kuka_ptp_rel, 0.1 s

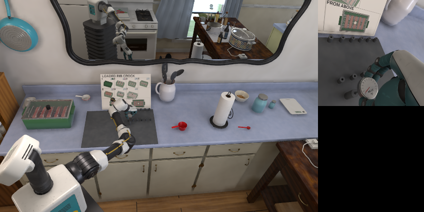R joints 14 61 67 24 -77 68, 361 -755 111, 0 0 -100, 9 -100 0, 33, tips 15 22 124, 24 70 126, 7 70 125, -10 41 58, -21 40 53. Torso joints 446. Base. Camera -569 37 1312, 47 -58 -66, -73 -68 7

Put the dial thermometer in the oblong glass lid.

PTP_REL {A1 0.19, A2 1.32, A3 1.23, A4 1.17, A5 -1.45, A6 0.02}
GRIP(17.7)
SET_little({little_x -0.3, little_y 0.9, little_z -1.6})
